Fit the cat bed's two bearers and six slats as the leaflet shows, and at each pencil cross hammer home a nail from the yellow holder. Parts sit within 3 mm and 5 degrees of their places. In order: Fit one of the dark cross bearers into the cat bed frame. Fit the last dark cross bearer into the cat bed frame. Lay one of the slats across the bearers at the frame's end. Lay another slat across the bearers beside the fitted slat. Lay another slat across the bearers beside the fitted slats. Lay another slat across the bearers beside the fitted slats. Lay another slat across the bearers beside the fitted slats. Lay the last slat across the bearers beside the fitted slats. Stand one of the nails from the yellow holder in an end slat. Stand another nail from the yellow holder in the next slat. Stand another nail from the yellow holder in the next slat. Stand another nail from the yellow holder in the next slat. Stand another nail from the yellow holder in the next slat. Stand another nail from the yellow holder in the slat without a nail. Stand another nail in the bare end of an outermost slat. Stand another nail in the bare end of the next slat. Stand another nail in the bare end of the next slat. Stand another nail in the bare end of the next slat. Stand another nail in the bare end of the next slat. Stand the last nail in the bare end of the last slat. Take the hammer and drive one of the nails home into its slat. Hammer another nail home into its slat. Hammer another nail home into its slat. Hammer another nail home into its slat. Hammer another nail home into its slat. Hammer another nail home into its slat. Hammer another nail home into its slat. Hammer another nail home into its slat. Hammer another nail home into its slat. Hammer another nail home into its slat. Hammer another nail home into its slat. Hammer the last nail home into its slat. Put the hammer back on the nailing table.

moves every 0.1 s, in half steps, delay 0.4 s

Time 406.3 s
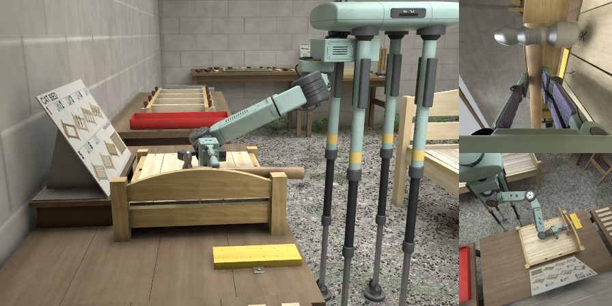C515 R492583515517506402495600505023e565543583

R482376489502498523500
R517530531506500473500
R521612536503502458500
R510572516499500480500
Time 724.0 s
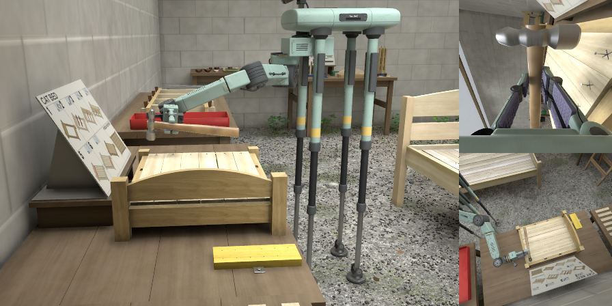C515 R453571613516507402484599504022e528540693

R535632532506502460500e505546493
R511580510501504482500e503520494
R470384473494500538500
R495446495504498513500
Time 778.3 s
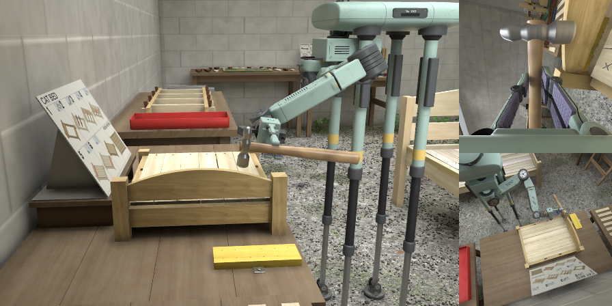C515 R528575518504507400491599506022e603527586

hold
hold
hold
R500488500
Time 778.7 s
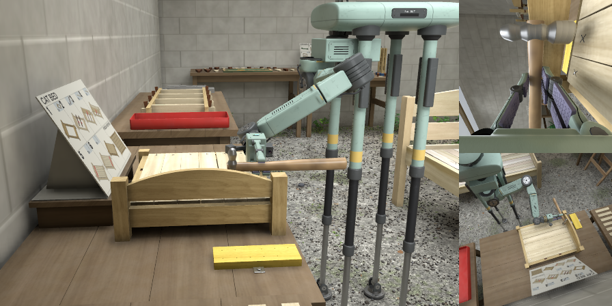C515 R523584519505507400499600507022e596531584

R500474500
R500456500
R500448502
R500452502
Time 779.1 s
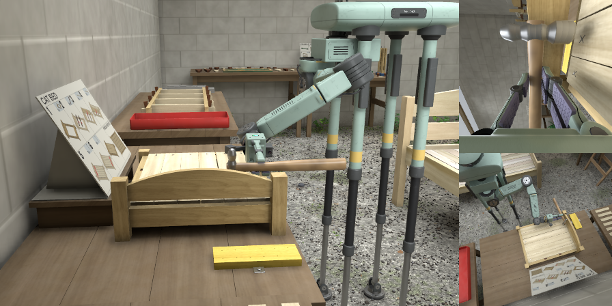C515 R523584519505507400499600507022e596531584

R500466500498500502500
R500482498
R500492500
hold
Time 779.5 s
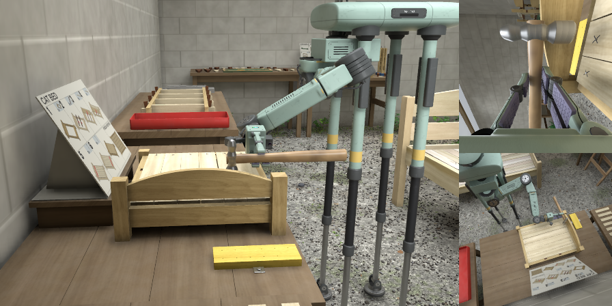C515 R522577519505507400499600507022e598527585

hold
hold
B500498500
B500494500
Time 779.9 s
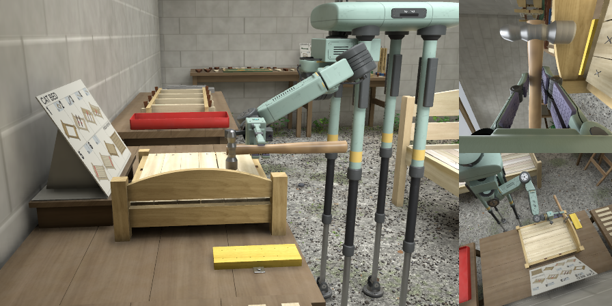C515 R523572519505507400499600507022e598524586

B500489500
B500485500
B500482500
B500478500
B500473500
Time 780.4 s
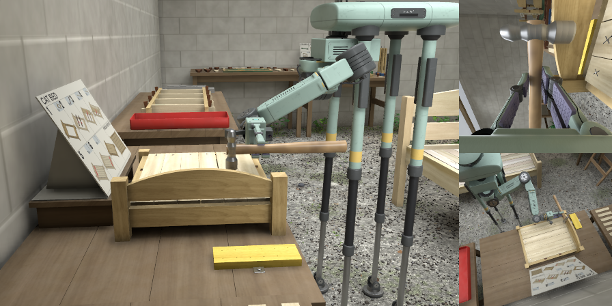C515 R522572520505507400499600507022e598524587

B500470500
B500467500
B500464500
B500462500
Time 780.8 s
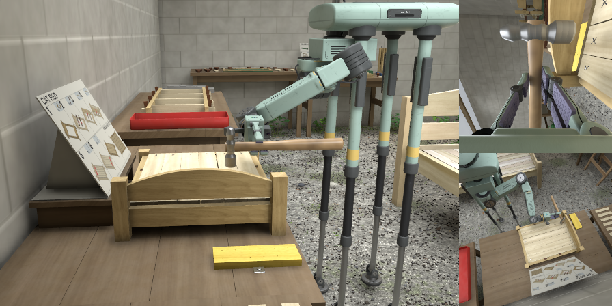C515 R522572529505507400499600507022e598524594

B500459500
B500457500
B500455499
B500454499
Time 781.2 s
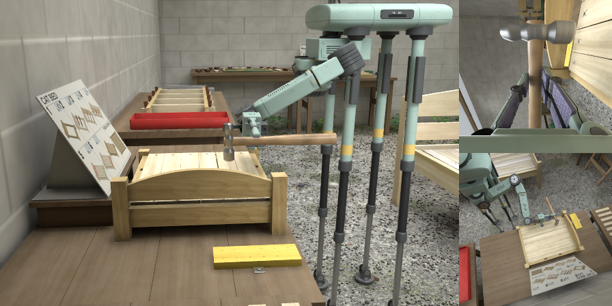C515 R521572543505507400499600507022e597524608

B500453500
B500454500
B500454500
B500454500
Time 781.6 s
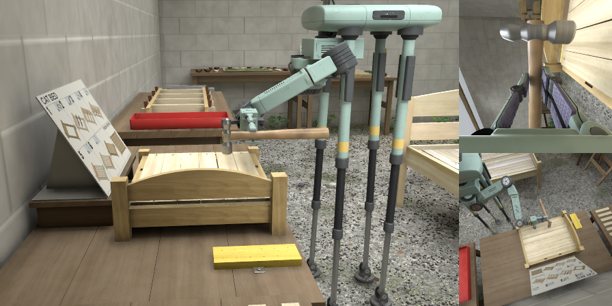C515 R519572561505507400499600507022e595524625

B500454500
B500456500
B500458500
B500461500
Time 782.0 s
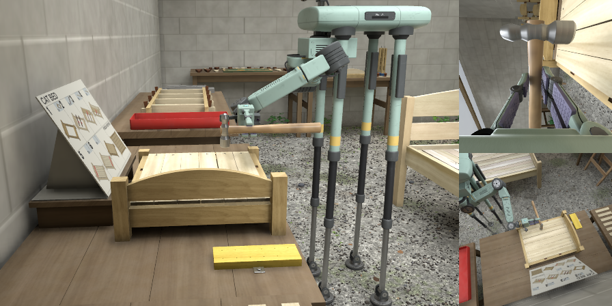C515 R518572580505507400499600507022e594524644

B500463500
B500465500
B500467500
B500471500
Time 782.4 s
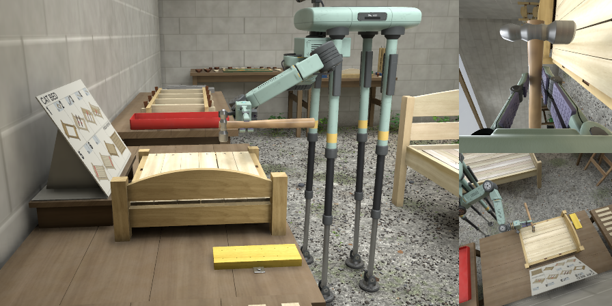C515 R516572598505507400499600507022e592524663

B500475500
B500479500
B500483500
B500487500
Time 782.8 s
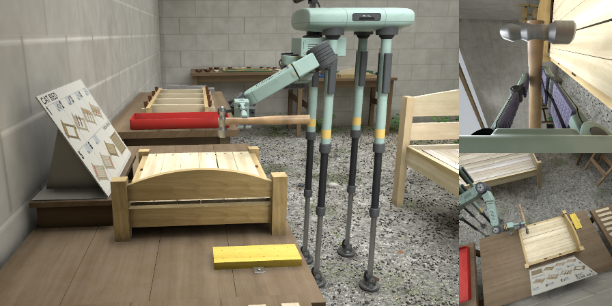C515 R515572612505507400499600507022e591524677

B500491500
hold
hold
hold
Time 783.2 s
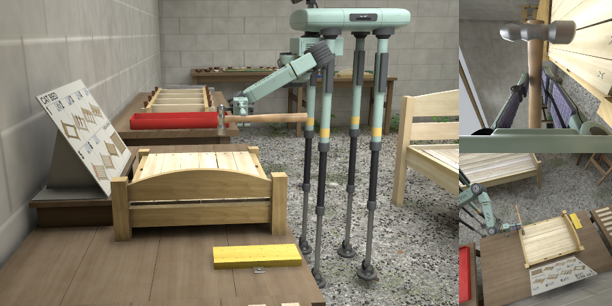C515 R515572620505507400499600507022e591524686

hold
hold
hold
R500508500
